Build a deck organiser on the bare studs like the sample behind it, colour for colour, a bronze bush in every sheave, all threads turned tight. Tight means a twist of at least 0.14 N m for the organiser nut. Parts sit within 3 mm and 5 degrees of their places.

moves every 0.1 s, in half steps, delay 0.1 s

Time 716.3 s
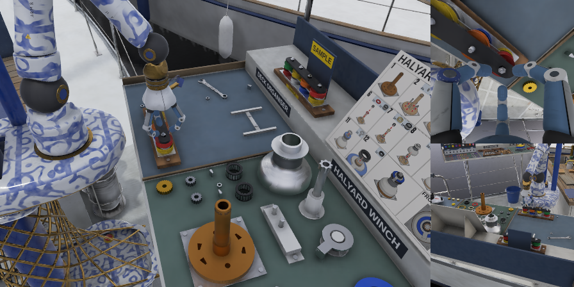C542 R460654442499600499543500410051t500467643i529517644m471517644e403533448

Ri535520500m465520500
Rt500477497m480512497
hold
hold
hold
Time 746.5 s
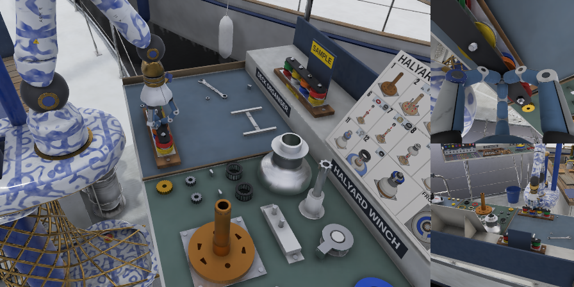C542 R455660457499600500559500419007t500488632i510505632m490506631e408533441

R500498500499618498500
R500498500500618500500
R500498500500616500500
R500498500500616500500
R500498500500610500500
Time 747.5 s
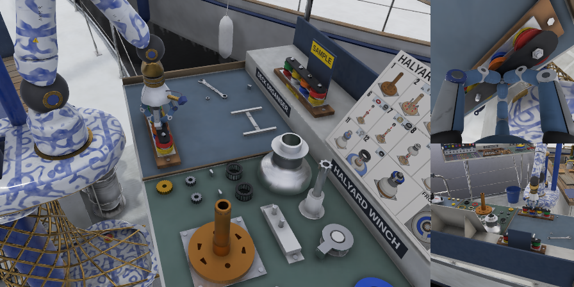C542 R455660457500600500417500444008t500488632i510505632m490506631e407534443

R500498500500494500500t500502499i497498499m502499499
R500498500500486500500t500499500i500499500m500501500
R500500500500480500500i501500499m500501499
R500500500500468500500t500498499i502500499m499501499
R500500500500436500500t500498499i502501499m499501499
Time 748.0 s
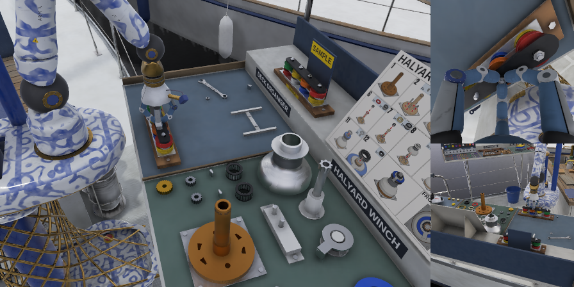C542 R455660457500600500422500437011t500487632i511506633m488507632e407533443

R500500500500404500500t500497499i503501499m498502499
R500500500500388500500
R500498500500384500500t500499500m498502500
R500498500500384500500t500499501i501501501m499501501
R500500500500384500500i501501501m499500501
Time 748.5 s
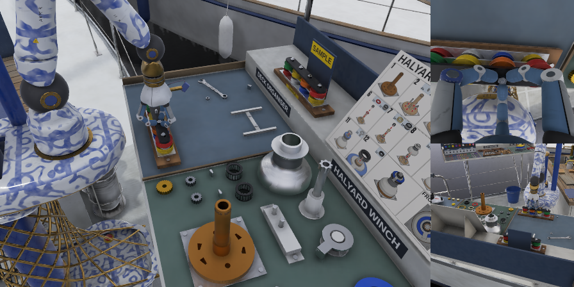C542 R455660457500600500495500400017t500483631i514508632m486509631e407533442

R500500500500384500500t500499501
R500500500500384500500
R500500500500384500500
R500500500500384500500
R500498500500384500500
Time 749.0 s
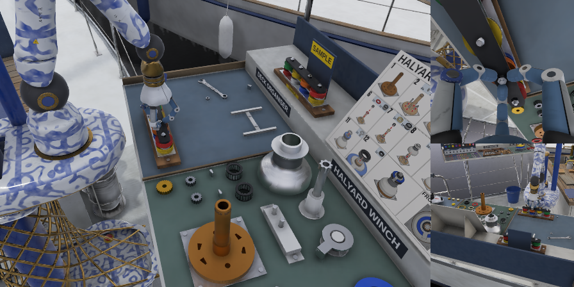C542 R455660457500600499586500448019t500482632i515508632m485509632e408533441

R500498500500384500500
R500500500500384500500
R500500500500384500500
R500500500500384500500
R500500500500384500500
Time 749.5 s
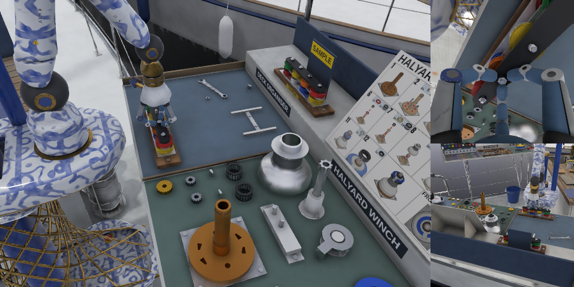C542 R455660457500600500586500551019t500482632i515508632m485509632e408533439

R500500500500384500500
R500500500500384500500
R500500500498384501500
R502498499498384501500
R500498500500384500500
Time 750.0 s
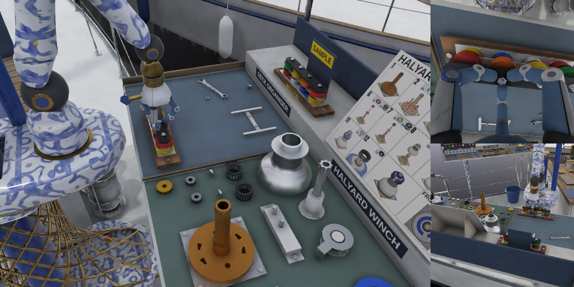C542 R455660457500600500496500600019t500482632i515508632m485509632e408533438

R500500500500384500500
R500500500500384500500
R500500500500392500500
R499500498500432500500
hold
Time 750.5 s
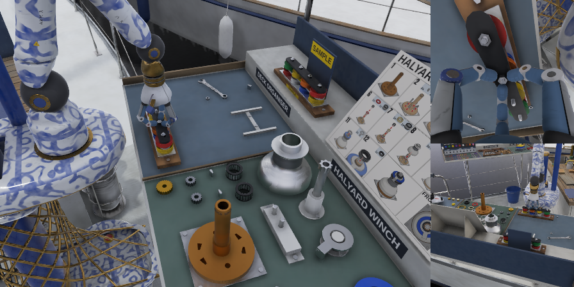C542 R455660457500600500411500546019t500482632i515508632m485509632e409533437

hold
hold
R500500500500506500500t500505500i496498500m504498500
R500500500500512500500
R500500500500516500500t500505500i496498500
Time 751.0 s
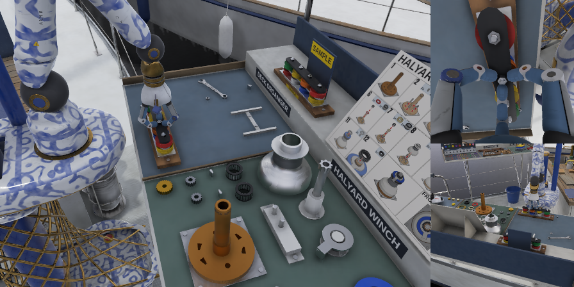C542 R455660457500600500407500537018t500483633i515508633m485508632e409533437

R500498500500526500500t500504500i496498500m504498500
R500498500500560500500t500500499i499500500m500499500
R500500500500596500500t500503497i494497496m505496496
R500500500500612500500t500507494i489494491m510493492
R500500500500616500500t500510493i486492488m513492489
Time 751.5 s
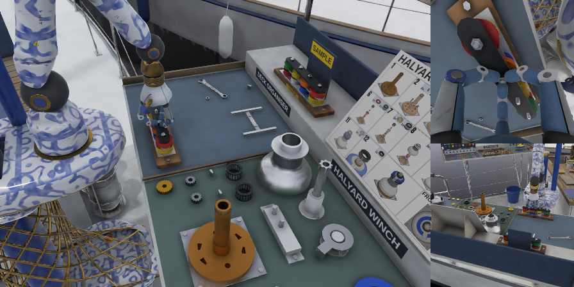C542 R455660457500600500433500574011t500487632i512506633m489507632e409533437

R500500500500616500500i487493489m512493490
R500498500500618500500
R500498500500618500500i488494491
R500498500500616500500
R500498500500616500500
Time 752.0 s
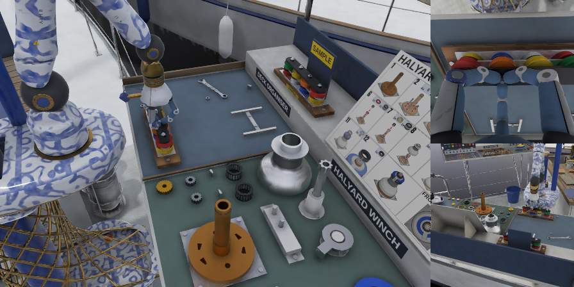C542 R455661457500600500534500594008t500488631i510505631m490506631e408533439

R500498500500618500500
R500498500500618500500
R500498500500616500500
R500498500500616500500
R500498500500616500500
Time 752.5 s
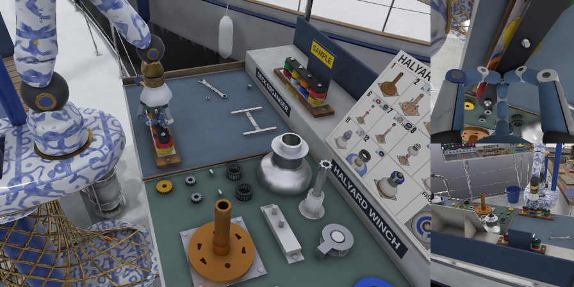C542 R455661457500600500599500514008t500488631i510505631m490506631e408533440

R500498500499616498500
R500498500499618498500
R500498500500618500500
R500498500500616500500
R500498500500616500500
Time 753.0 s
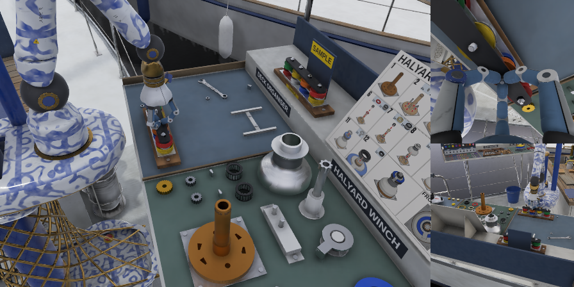C542 R455661457500600499559500419008t500488631i510506631m490506631e408534441

R500498500500618500500
R500498500500618500500
R500498500500616500500
R500498500500616500500
R500498500500608500500
